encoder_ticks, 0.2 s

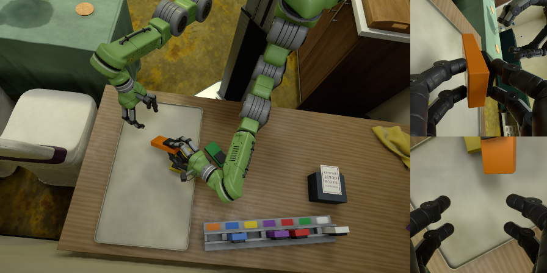R joints -21 51 45 14 74 -138 61, 606 103 181, -12 33 -94, 94 35 0, 62, tips 19 -39 146, 18 39 146, -18 39 146, -18 -39 146. L joints 33 19 53 24 133 -147 123, 579 255 146, 19 -94 -28, -37 -34 87, 24, tips 19 20 146, 18 -19 146, -18 -19 146, -18 21 145. Torso joints 636. Base. Camera 731 505 981, -30 -24 -92, -80 60 10
1805,2625,2562,2209,2892,476,2740,62,19,-39,146,18,39,146,-18,39,146,-18,-39,146,2425,2267,2647,2319,3566,380,3447,24,19,20,146,18,-19,146,-18,-19,146,-18,21,145,636,0,0,2048

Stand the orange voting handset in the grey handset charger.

1805,2624,2563,2209,2893,475,2740,62,19,-38,146,18,40,146,-18,39,146,-18,-39,146,2449,2325,2590,2382,3528,340,3233,9,19,-1,136,18,10,131,-18,11,132,-18,-8,133,636,0,0,2048
